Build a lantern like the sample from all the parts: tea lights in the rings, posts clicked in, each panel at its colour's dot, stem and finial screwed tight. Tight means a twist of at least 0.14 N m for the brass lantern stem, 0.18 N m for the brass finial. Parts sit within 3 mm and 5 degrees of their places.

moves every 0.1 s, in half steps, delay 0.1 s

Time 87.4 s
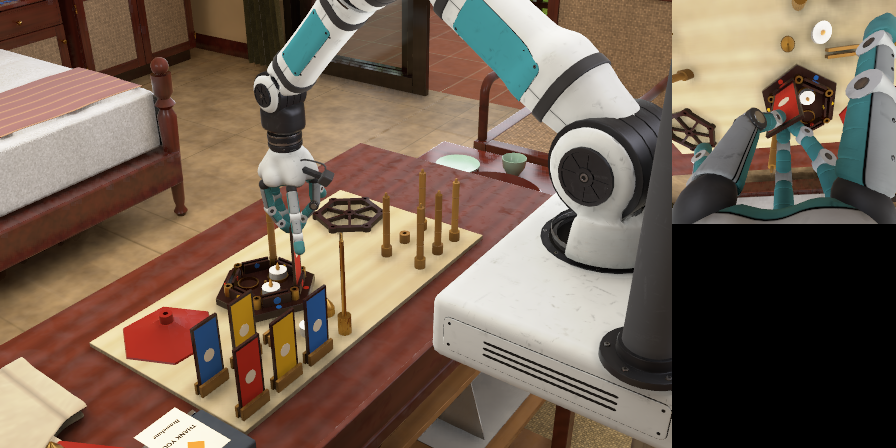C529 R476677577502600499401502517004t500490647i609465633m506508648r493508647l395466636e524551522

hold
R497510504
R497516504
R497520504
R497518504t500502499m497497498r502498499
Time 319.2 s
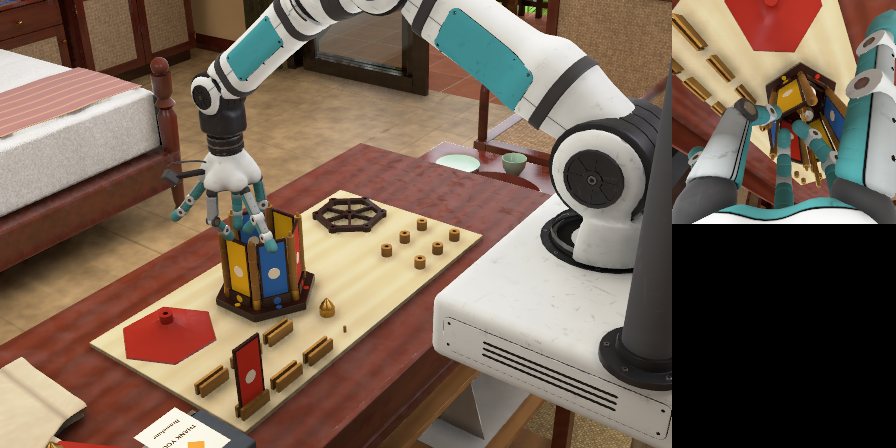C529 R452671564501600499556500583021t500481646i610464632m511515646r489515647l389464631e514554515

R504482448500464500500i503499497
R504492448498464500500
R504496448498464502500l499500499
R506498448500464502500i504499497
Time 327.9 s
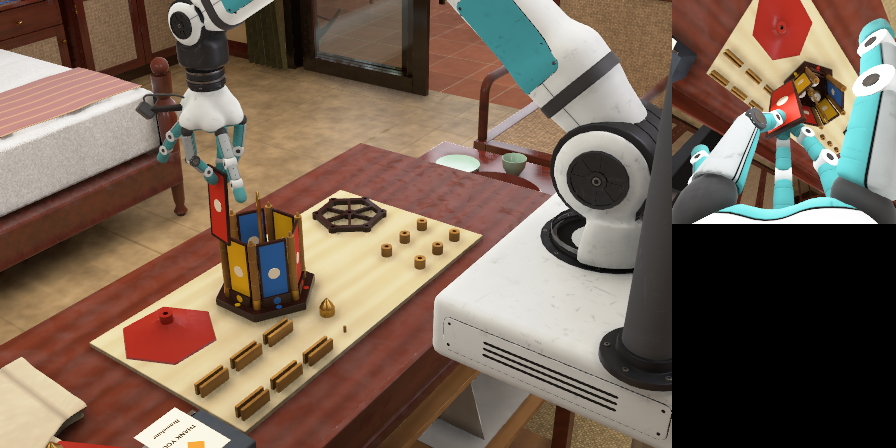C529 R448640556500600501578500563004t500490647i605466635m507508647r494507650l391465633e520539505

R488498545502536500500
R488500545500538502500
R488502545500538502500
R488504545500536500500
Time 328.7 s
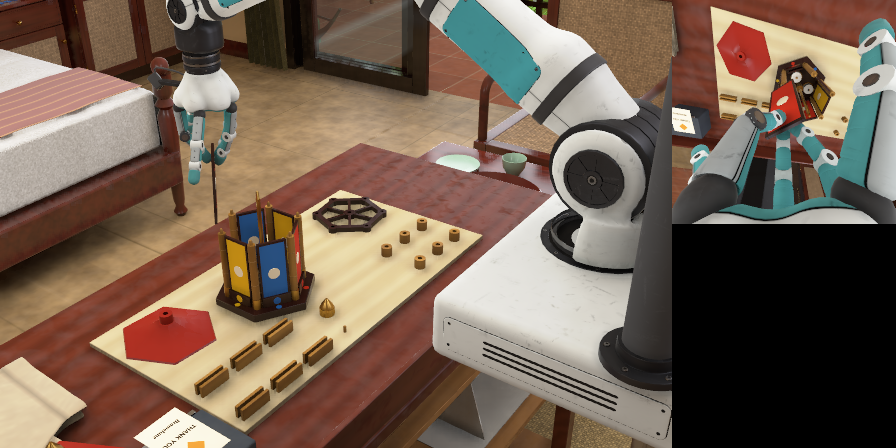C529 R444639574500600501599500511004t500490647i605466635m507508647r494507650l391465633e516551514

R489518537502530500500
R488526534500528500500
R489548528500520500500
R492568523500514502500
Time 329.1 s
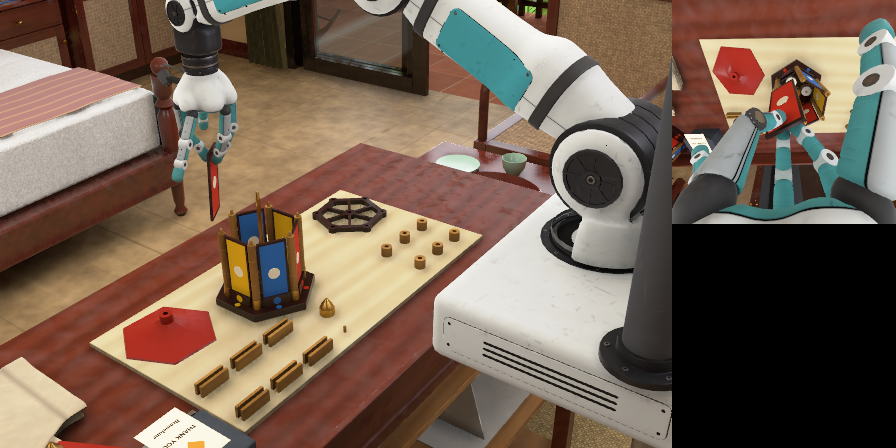C529 R443643580500600501600500492004t500490647i605466635m507508647r494507650l391465633e514557517

R494584513
R495592507
R495592505
R495582505
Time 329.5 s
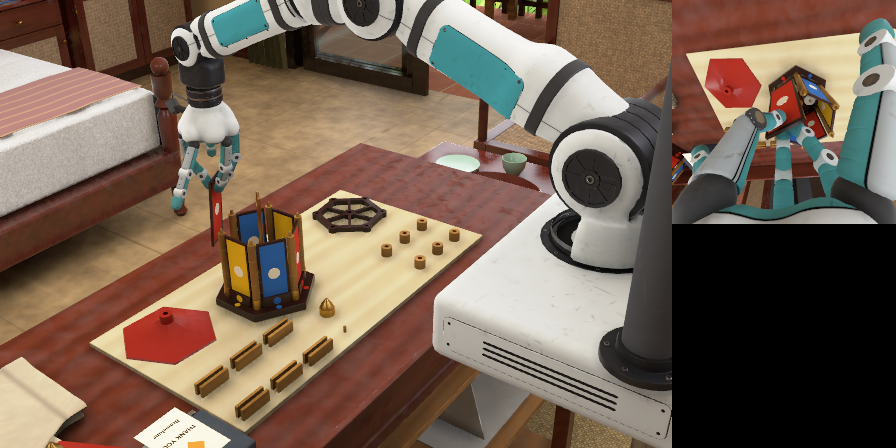C529 R442662582499600501599501485004t500490647i605466635m507508647r494507650l391465633e511568521

R495550505
R495520505
hold
Rt500504498r505495497
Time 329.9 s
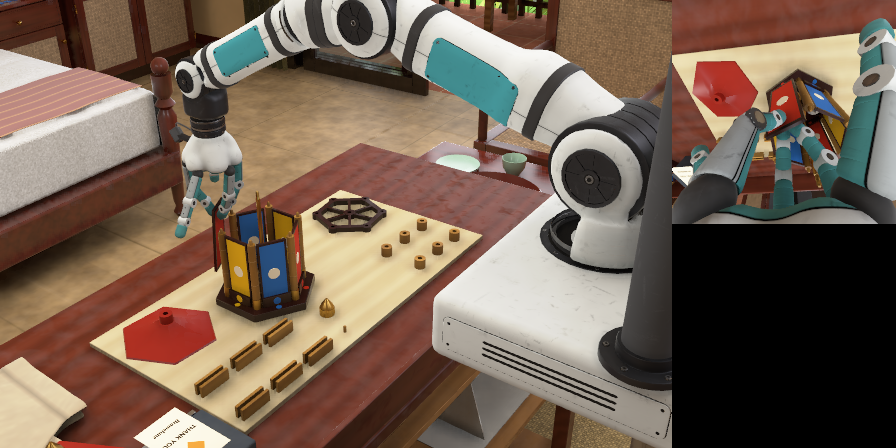C529 R442671582499600501599501485004t500490647i605466635m507508647r494507650l391465633e510571522

hold
R495516505
R495526505
R495522503
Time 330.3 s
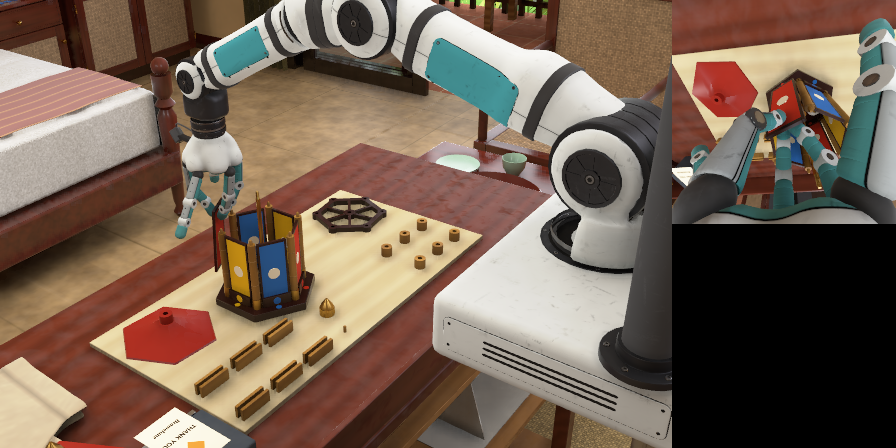C529 R442672582499600501599501485004t500490647i605466635m507508647r494507650l391465633e510572522

hold
hold
hold
hold
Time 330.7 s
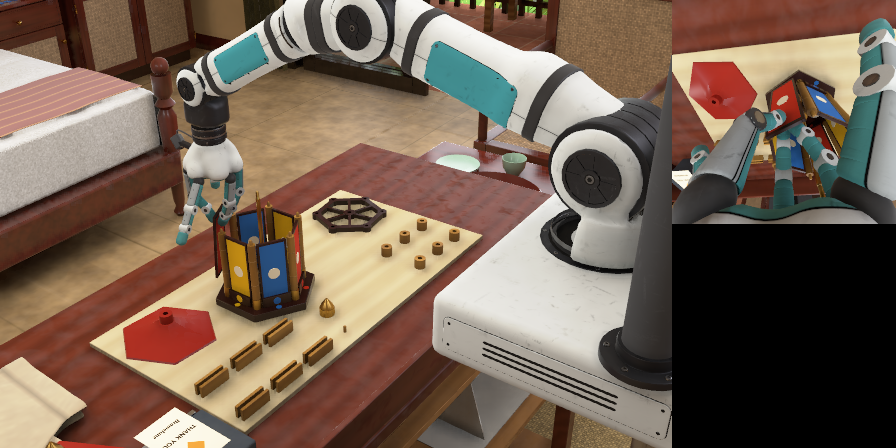C529 R442674582499600501599501485004t500490647i605466635m507508647r494507650l391465633e510573522

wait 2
R497504506498500498500
R497504506499500496500
R499504504499498496500
R497504504499498496500
R497504504499498496500
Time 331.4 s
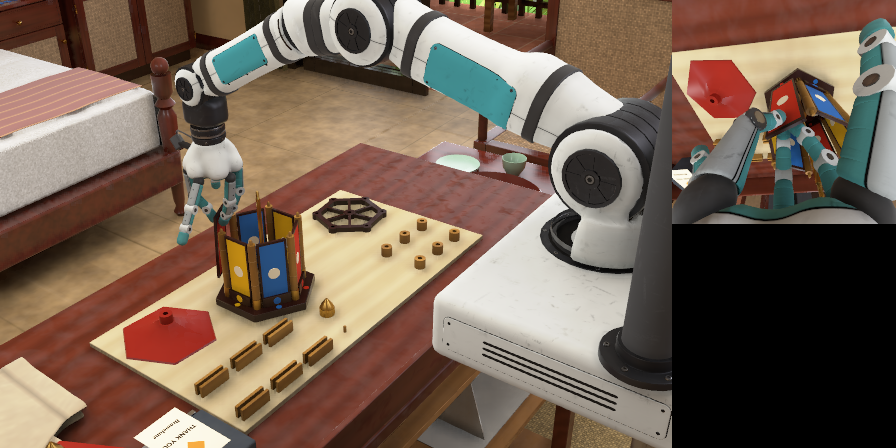C529 R443674582501600501599499486004t500490647i605466635m507508647r494507650l391465633e509574522

R497504504497498495500
R497504504497498495500
R499504504499498496500
R499504504498498498500
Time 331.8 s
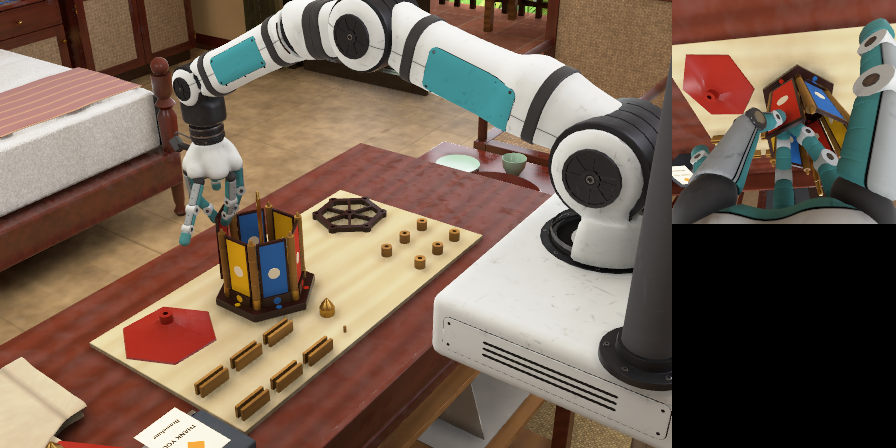C529 R444674581505600499599495487004t500490647i605466635m507508647r494507650l391465633e509576523

R504506503498498498500
R506508503
R506508503
R503506505
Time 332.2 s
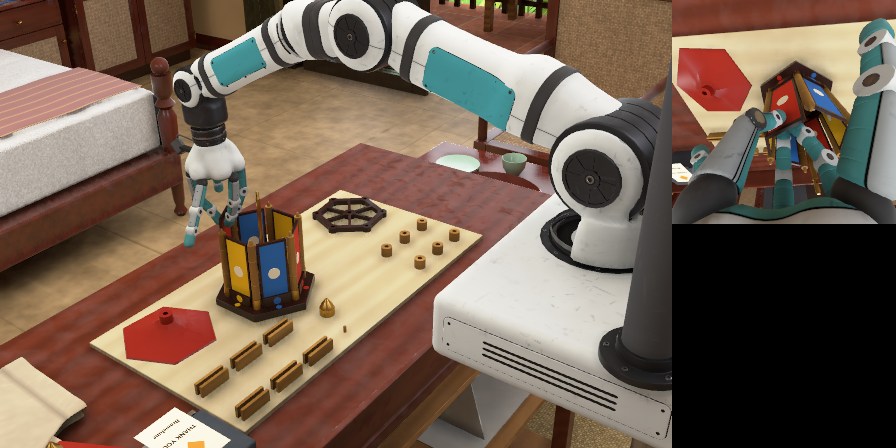C529 R445674581506600499599494489004t500490647i605466635m507508647r494507650l391465633e509575523

hold
hold
hold
hold
R495504505500498500500
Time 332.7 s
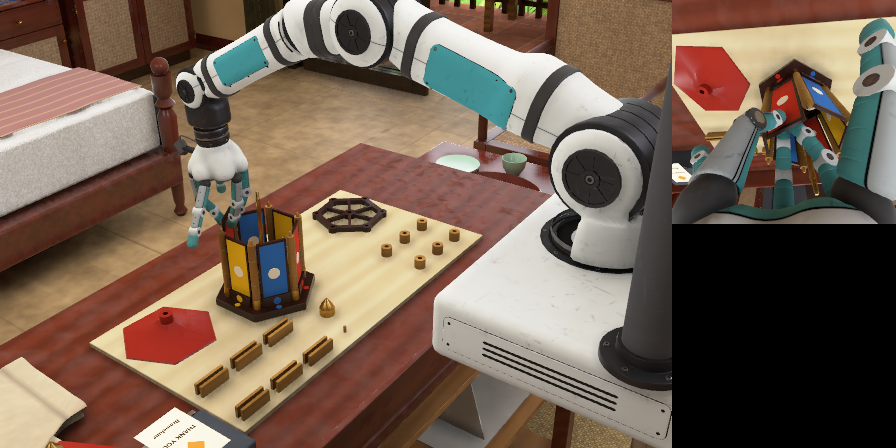C529 R446675581506600499599494489004t500490647i605466635m507508647r494507650l391465633e509574523

R493504503
R493506503
hold
R495510505
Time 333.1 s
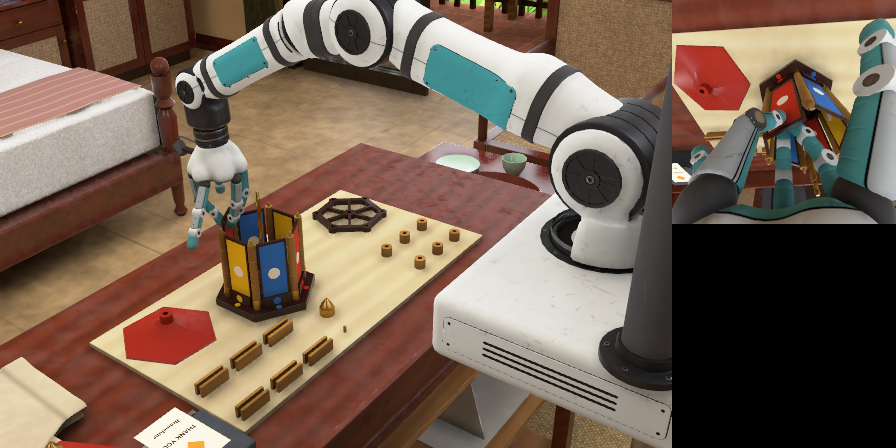C529 R446675581506600499599494490004t500490647i605466635m507508647r494507650l391465633e509574523

R495514505
R495514505
R495512505
hold
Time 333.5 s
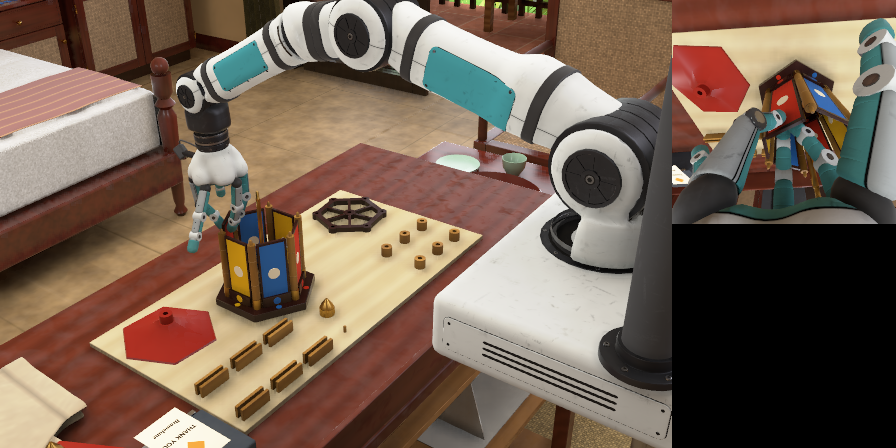C529 R446677581506600499599494490004t500490647i605466635m507508647r494507650l391465633e509576523

hold
hold
R495510505
R495516505
R495518505
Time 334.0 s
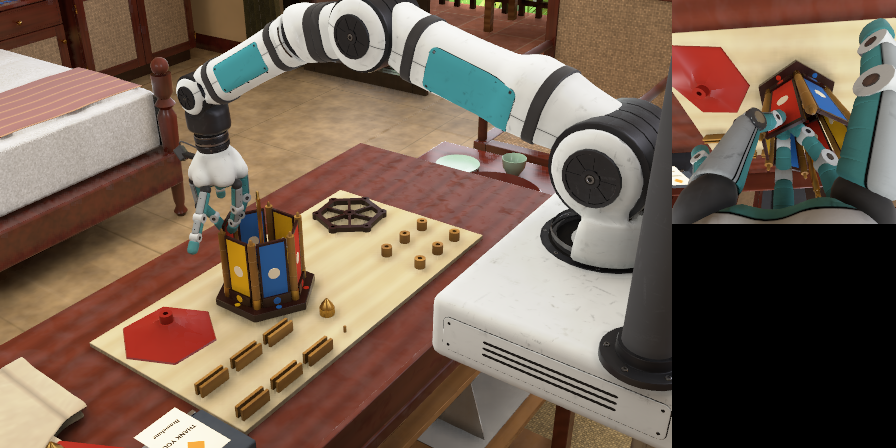C529 R446678581506600499599494490004t500490647i605466635m507508647r494507650l391465633e509577523

R495518505t500502499m498498498r504496497
Rt500501499m499499499r501499499
Rt500499500m500501500r500501499
Rm500501500r499501499
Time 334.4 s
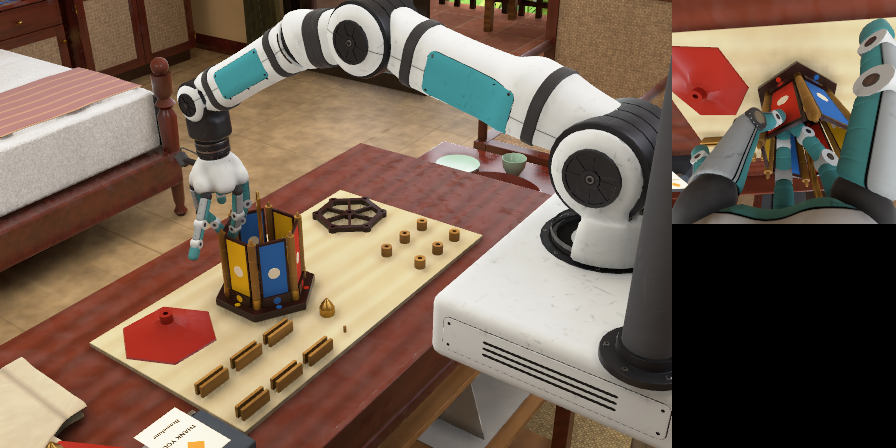C529 R446681581506600499599494490004t500490647i605466635m507508647r494507650l391465633e509578523

Rt500499500m501501500r499501499
Rt500499500m501501500r499501499
Rt500497500m502503500r498503499
Rt500495500i502499498m503504500r496506499l499500499
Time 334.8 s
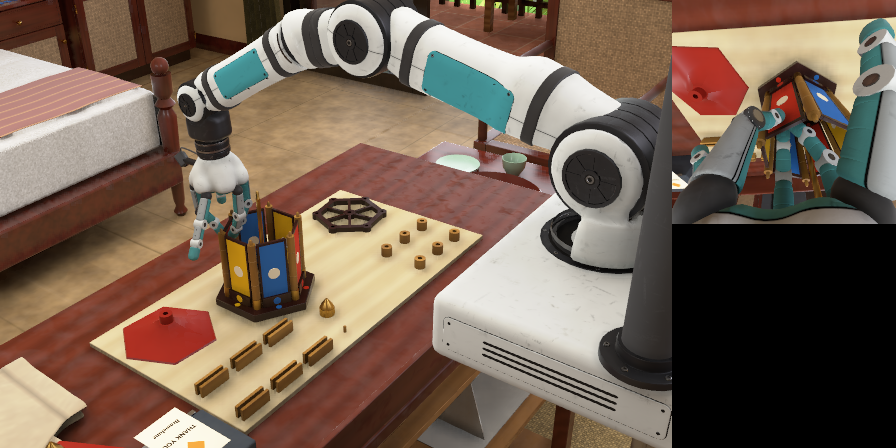C529 R446680581506600499599494490008t500488647i605466635m508510647r492509649l391465633e509578523

Rt500497500i505499496m501503500r497505499l497499498
Rt500499499r499503499l497499497
Ri504499497m499500499
Ri503499498l497499497
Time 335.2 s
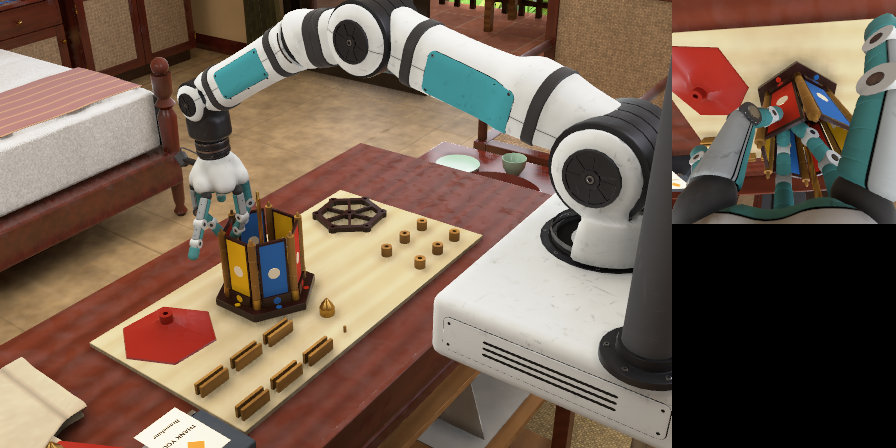C529 R446680581506600499599494490016t500484647i609465632m510513647r490513647l390465632e509578523

Rr501500500
Ri502499499
hold
hold
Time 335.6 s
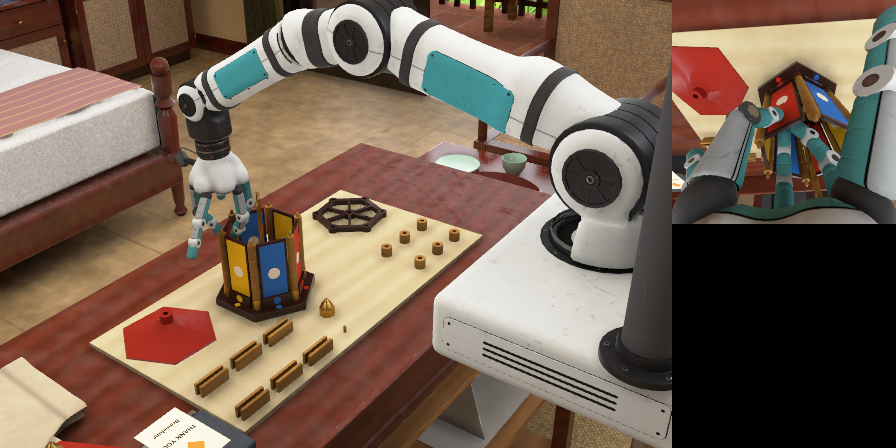C529 R446680581506600499599494490015t500485646i613463629m509512646r491513647l387464629e509578523

R495494505
R495480505
R495460505
R497446506
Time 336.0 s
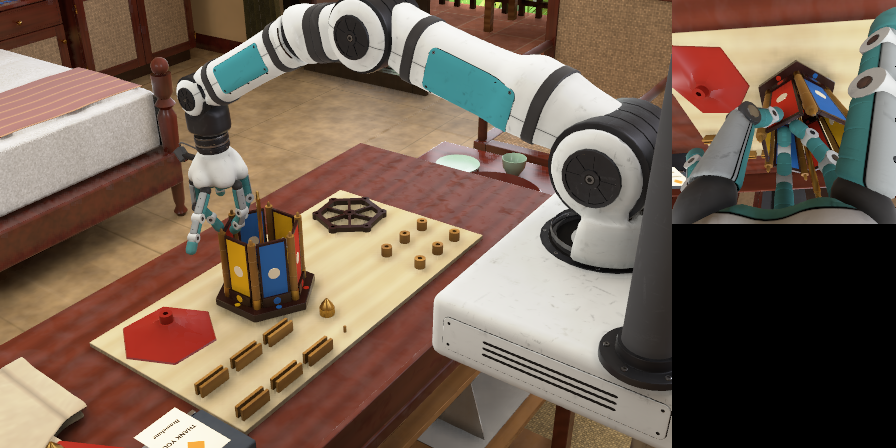C529 R446677581506600499599494490015t500485646i611464631m509512646r491513647l387464629e509576523

R497434506
R495432505
R495434505
R495444505
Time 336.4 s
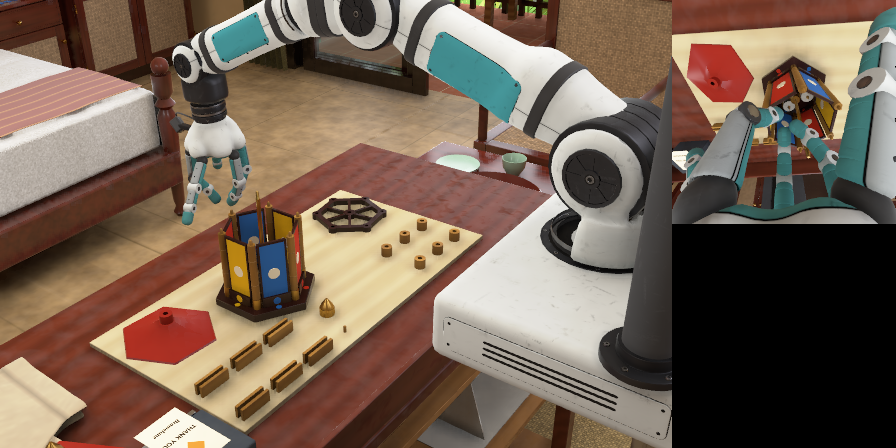C529 R446662581506600499599494490015t500485646i611464631m509512646r491513647l387464629e511568521

R495460505
R495474505
hold
R495500505
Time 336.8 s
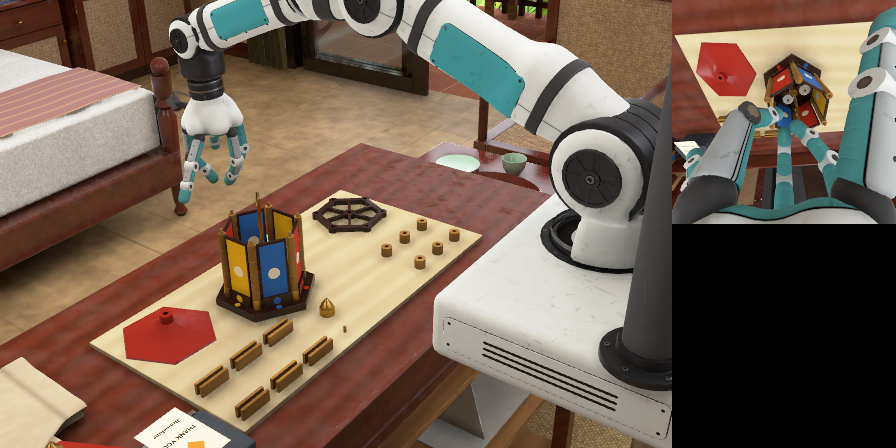C529 R446653581506600499599494490015t500485646i611464631m509512646r491513647l387464629e512563520

hold
hold
hold
B500494500
B500483500
